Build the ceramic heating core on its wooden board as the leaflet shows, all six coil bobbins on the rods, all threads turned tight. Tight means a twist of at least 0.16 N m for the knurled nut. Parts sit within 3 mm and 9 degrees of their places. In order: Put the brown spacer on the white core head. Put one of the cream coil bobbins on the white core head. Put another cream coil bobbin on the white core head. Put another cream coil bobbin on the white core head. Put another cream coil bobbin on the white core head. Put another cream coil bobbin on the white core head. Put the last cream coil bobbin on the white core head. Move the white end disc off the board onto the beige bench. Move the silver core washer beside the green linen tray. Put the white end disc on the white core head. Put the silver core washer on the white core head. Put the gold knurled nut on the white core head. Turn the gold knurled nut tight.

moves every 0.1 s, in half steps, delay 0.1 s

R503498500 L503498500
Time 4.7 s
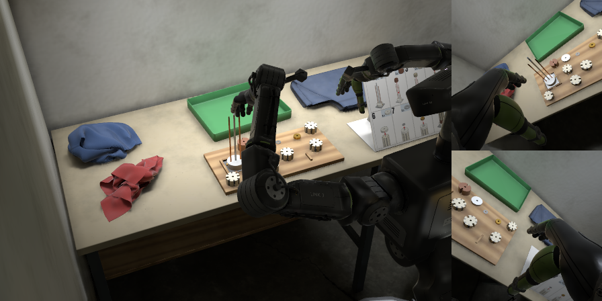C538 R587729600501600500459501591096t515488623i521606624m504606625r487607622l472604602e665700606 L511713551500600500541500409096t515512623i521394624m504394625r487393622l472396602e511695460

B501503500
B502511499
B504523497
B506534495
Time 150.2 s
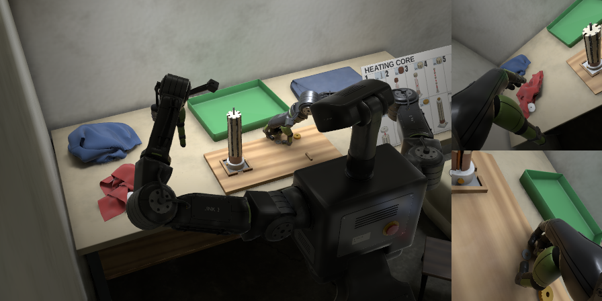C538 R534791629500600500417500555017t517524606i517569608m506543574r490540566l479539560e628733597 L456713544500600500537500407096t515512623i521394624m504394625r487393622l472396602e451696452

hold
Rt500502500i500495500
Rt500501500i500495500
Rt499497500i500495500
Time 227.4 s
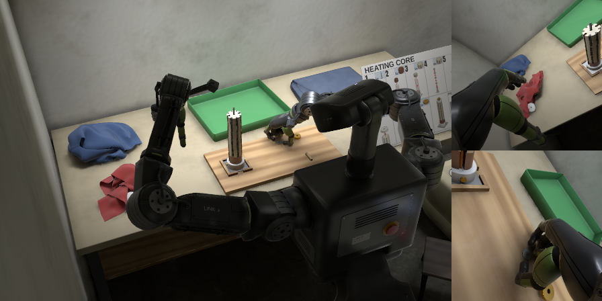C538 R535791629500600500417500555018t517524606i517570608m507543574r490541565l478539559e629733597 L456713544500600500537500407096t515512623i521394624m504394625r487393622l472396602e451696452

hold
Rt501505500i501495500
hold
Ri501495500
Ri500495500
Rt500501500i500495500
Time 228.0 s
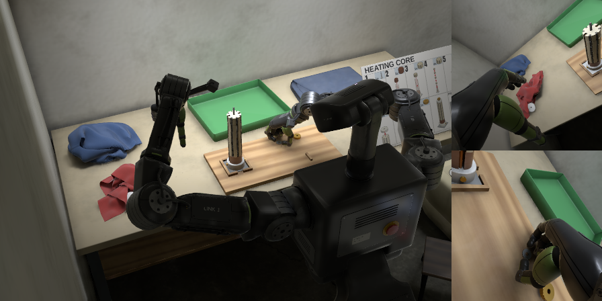C538 R535791629500600500417500555011t518528606i518565608m507543574r490541565l478539559e629733596 L456713544500600500537500407096t515512623i521394624m504394625r487393622l472396602e451696452

Rt500502500i501495500
Rt500503500i501495500
Rt500504500i501495500
Rt500504500i500495500
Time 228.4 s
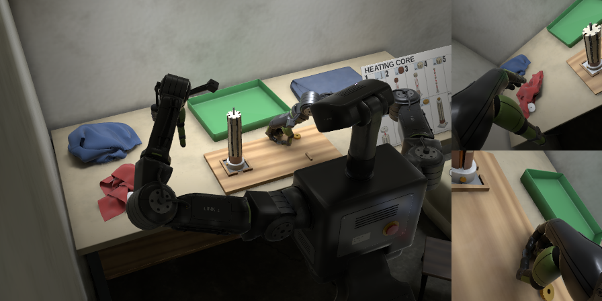C538 R535791629500600500417500555005t518531606i519559608m507543574r490541565l478539559e629733597 L456713544500600500537500407096t515512623i521394624m504394625r487393622l472396602e451696452

Rt500504500i500495500
Rt500503500i500495500
Rt500503500
Rt500503500
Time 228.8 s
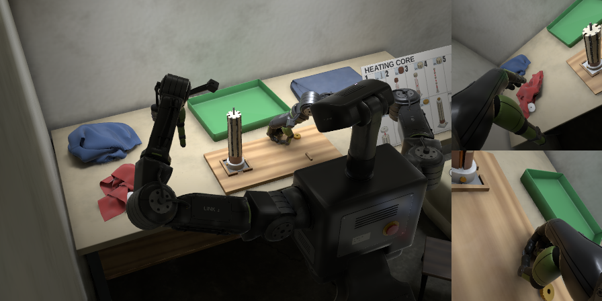C538 R535791629500600500417500555000t518535607i519553608m507543574r490541565l478539559e629733597 L456713544500600500537500407096t515512623i521394624m504394625r487393622l472396602e451696452

Rt500504500
Rt500504500i500499500
Rt500505500
Rt500505500
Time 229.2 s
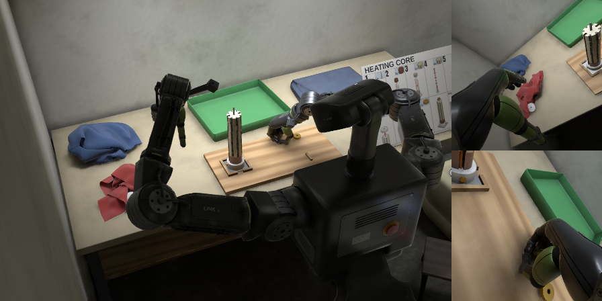C538 R535791629500600500417500555000t518538607i519552608m507543574r490541565l478539559e629733597 L456713544500600500537500407096t515512623i521394624m504394625r487393622l472396602e451696452

Rt500502498i501497498l501500499
Rt500502498m500500498r500500498l501500498
R503496500t501503497i501496497
R503486500t500499499i499502499l500500499
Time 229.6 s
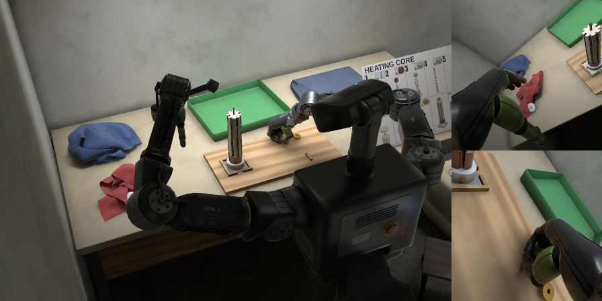C538 R535791629500600500417500555000t517540606i520551608m507543573r490541565l479539558e629733597 L456713544500600500537500407096t515512623i521394624m504394625r487393622l472396602e451696452

R501472498t499491500i498512500m499500501r500500501l500500501
R501464498t499485501i498517501m499500502r499500502l500500502
R503460500t500488500i498516501e497476500
R503462500t500491501i499509500r500500501
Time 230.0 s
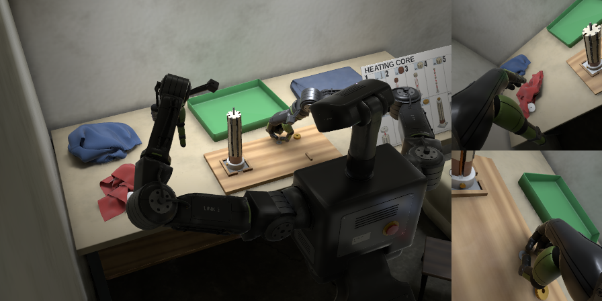C538 R535786629500600500417500555009t517530607i518564608m506543573r490540565l479539559e629730597 L456713543500600500537500407096t515512623i521394624m504394625r487393622l472396602e451695452

R501468498t500496500
R501480498
hold
hold
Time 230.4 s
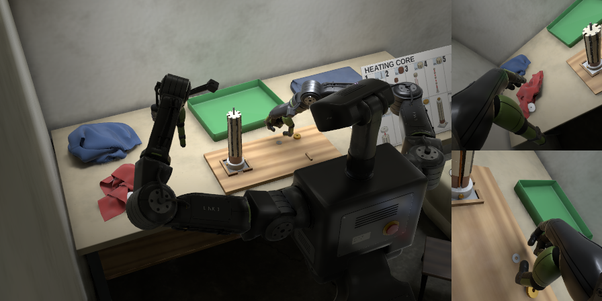C538 R535780629500600500417500555017t517524607i517570608m506543574r490541566l479539559e629728596 L456713544500600500537500407096t515512623i521394624m504394625r487393622l472396602e451695452

hold
hold
R504498498
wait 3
R503514500
R503532500
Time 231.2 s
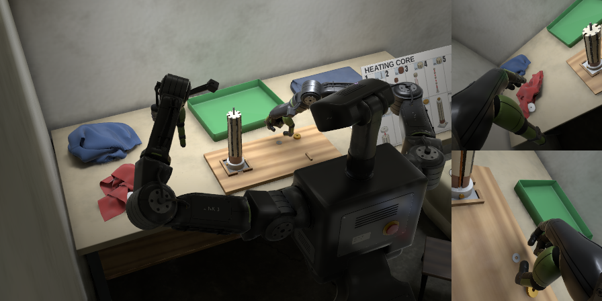C538 R535782629500600500417500555018t517524607i517570608m506543574r490541566l479539559e629728596 L456713544500600500537500407096t515512623i521394624m504394625r487393622l472396602e451695452

R503540500
R503536500
R503528500
R503518500
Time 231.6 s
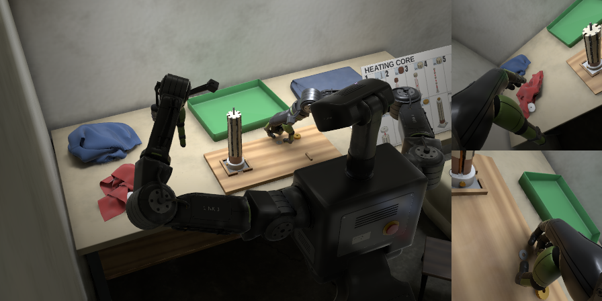C538 R535790629500600500417500555018t517524607i517570608m506543574r490541566l479539559e629733597 L456713544500600500537500407096t515512623i521394624m504394625r487393622l472396602e451695452

R503508500
hold
hold
Rt500505500i500495500
hold
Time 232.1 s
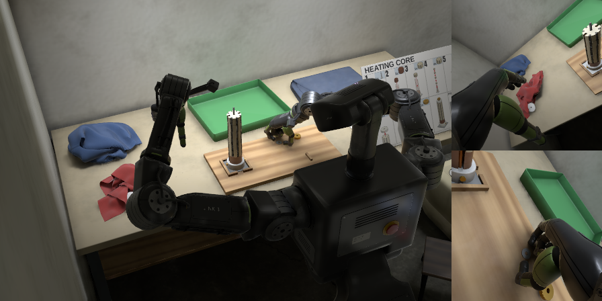C538 R535791629500600500417500555018t517524607i517570608m506543574r490541566l479539559e629733596 L456713544500600500537500407096t515512623i521394624m504394625r487393622l472396602e451695452

hold
Rt501502500i501495500
Ri501495500
Rt501501500i501495500
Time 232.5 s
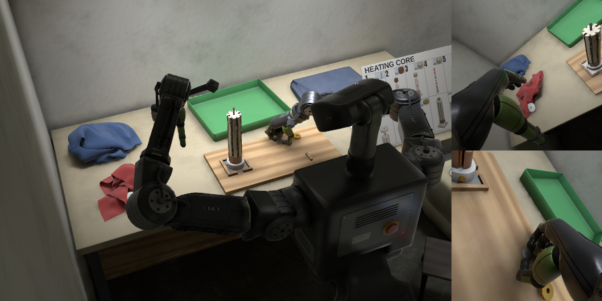C538 R535791629500600500417500555009t518529607i518563608m506543574r490541566l479539559e629733596 L456713544500600500537500407096t515512623i521394624m504394625r487393622l472396602e451695452

Rt500503500i500495500
Rt500504500i500495500
Ri500495500
Rt500503500i501495500
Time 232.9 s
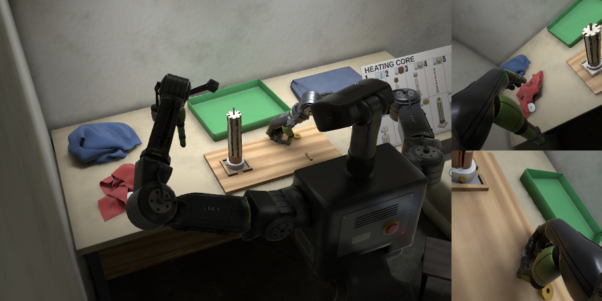C538 R535791629500600500417500555003t518533607i518558608m506543574r490541566l479539559e629733596 L456713544500600500537500407096t515512623i521394624m504394625r487393622l472396602e451695452

Rt500503500i501495500
Rt500503500i501495500
Rt500503499i500496499
Rt500503499
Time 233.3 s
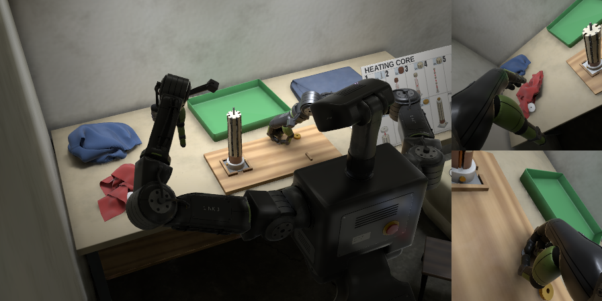C538 R535791629500600500417500555000t518536607i519552608m506543574r490541566l479539559e629733596 L456713544500600500537500407096t515512623i521394624m504394625r487393622l472396602e451695452

Rt500503500
Rt500504500i500499500
Rt500504500
Rt500505500
Rt500502498i501497498r500500499l500500499
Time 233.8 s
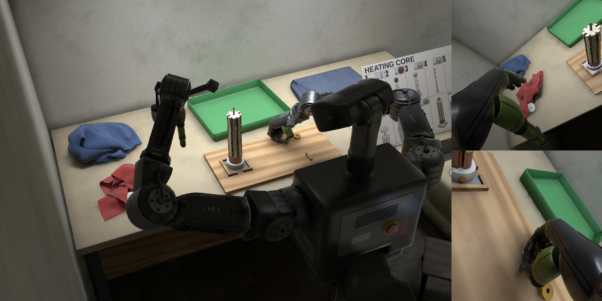C538 R535791629500600500417500555000t518541607i519552609m506543574r490541566l479539559e629733596 L456713544500600500537500407096t515512623i521394624m504394625r487393622l472396602e451695452

R501496498t500501498m500500498r500500498l500500498
R501486498t500496500i500502499m500500499r500500499l500500499
R501472498t499490500i498511500m500501500r500500501
R503464500t499486500i498517500m500500502l500500501
R503462500i498516500l500500501e500476500 Le500502500
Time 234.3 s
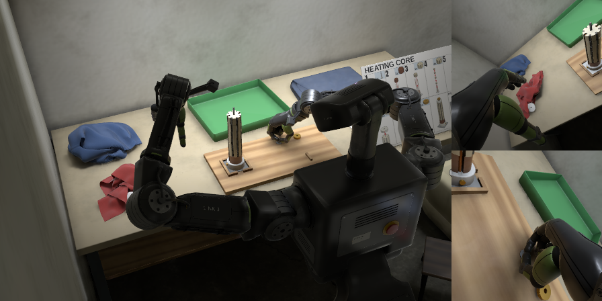C538 R535788629500600500417500555001t517535606i519558608m506544573r490540565l479539558e629731597 L456713544500600500537500407096t515512623i521394624m504394625r487393622l472396602e451695452

R504462498t500492501
R502468497t500496500
R501480498
hold
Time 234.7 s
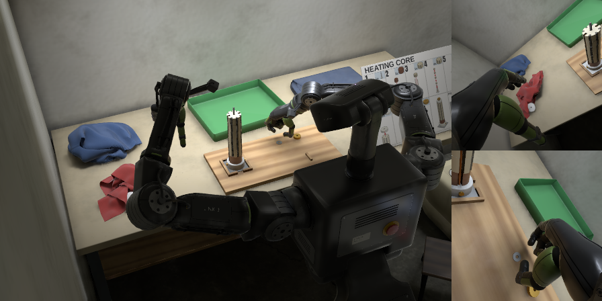C538 R535781629500600500417500555018t517524607i517570608m506543574r490541566l478539559e629728596 L456713543500600500537500407096t515512623i521394624m504394625r487393622l472396602e451696452

hold
hold
R503514500
R502532497
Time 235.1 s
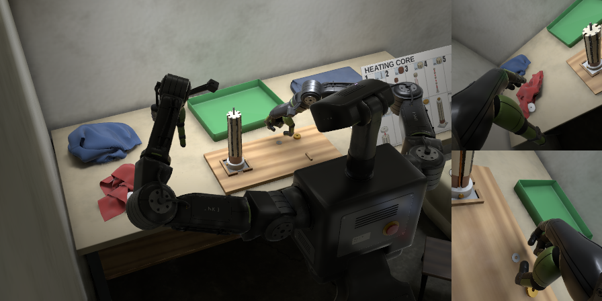C538 R535782629500600500417500555018t517524606i517570608m506543574r490541566l478539559e629728596 L456713544500600500537500407096t515512623i521394624m504394625r487393622l472396602e451696452

R502540497
R501536498
R503528500
R503518500
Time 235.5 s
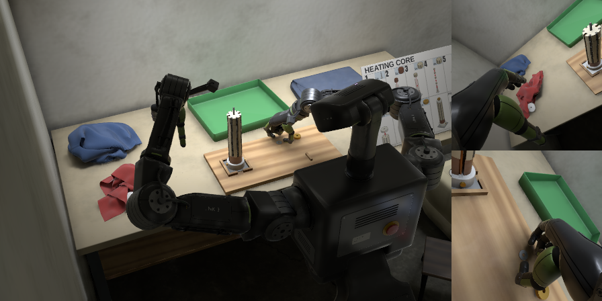C538 R535790629500600500417500555018t517524606i517570608m506543574r490541566l478539559e629733597 L456713544500600500537500407096t515512623i521394624m504394625r487393622l472396602e451696452

R503508500
hold
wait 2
Rt500505500i500495500
hold
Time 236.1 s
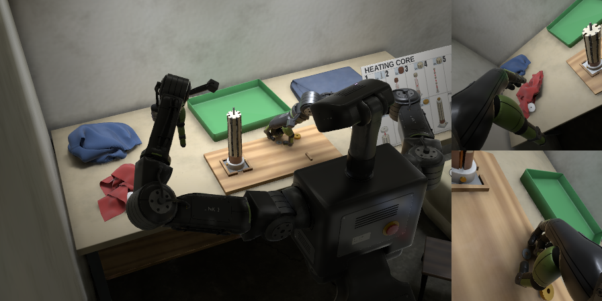C538 R535791629500600500417500555018t517524606i517570608m506543574r490541566l478539559e629733596 L456713544500600500537500407096t515512623i521394624m504394625r487393622l472396602e451696452

Rt501504500
Rt501502500i501495500
Ri501495500
Rt500497500i501495500
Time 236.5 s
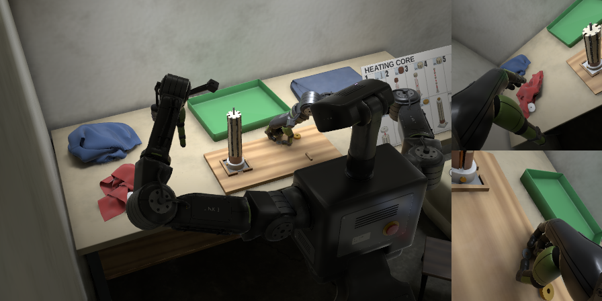C538 R535791629500600500417500555011t517528606i517566608m506543574r490541566l478539559e629733596 L456713544500600500537500407096t515512623i521394624m504394625r487393622l472396602e451696452

Rt499496500i500495500
Ri500495500
Ri500495500
Ri501495500
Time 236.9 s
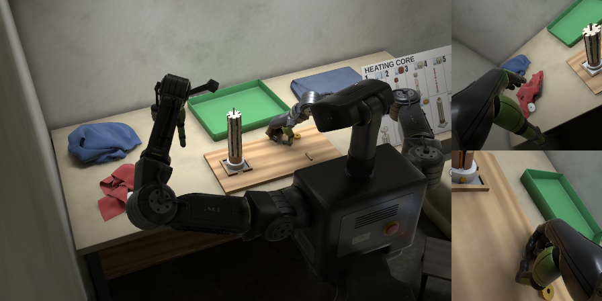C538 R535791629500600500417500555011t517525606i518559608m506543574r490541566l478539559e629733596 L456713544500600500537500407096t515512623i521394624m504394625r487393622l472396602e451696452

Ri501495500
Ri500495500
Rt500501500i500499499
Rt501505499i501497498m500500498r500500498l501500499
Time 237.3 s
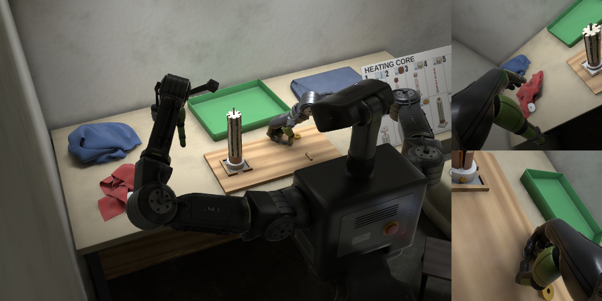C538 R535791629500600500417500555008t517525606i519553608m506543574r490541566l478539559e629733596 L456713544500600500537500407096t515512623i521394624m504394625r487393622l472396602e451696452

Rt501505500i501498499m500501500r499500500l501500500
Rt501505500i500498500r500500501
Rt500504501r500500501l500500501
Rt500505500
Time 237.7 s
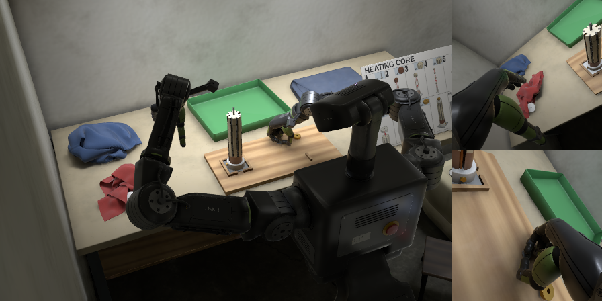C538 R535791629500600500417500555002t518531606i520552607m506544574r490540566l479539559e629733596 L456713544500600500537500407096t515512623i521394624m504394625r487393622l472396602e451696452

Rt500505500
Rt500505500
Rt500505500
Rt500504500
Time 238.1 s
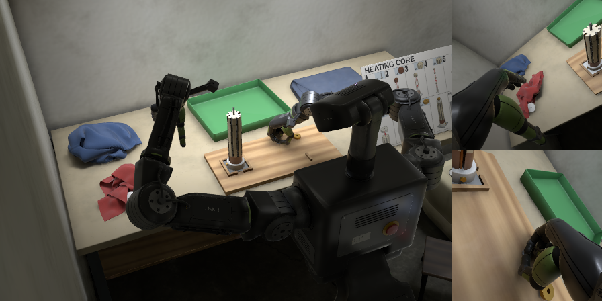C538 R535791629500600500417500555000t518536607i519552607m506544574r490540566l479539560e629733596 L456713544500600500537500407096t515512623i521394624m504394625r487393622l472396602e451696452

Rt500505500
Rt500505499i500499500
Rt500501498i500498499
R503490500t500499499i500500499
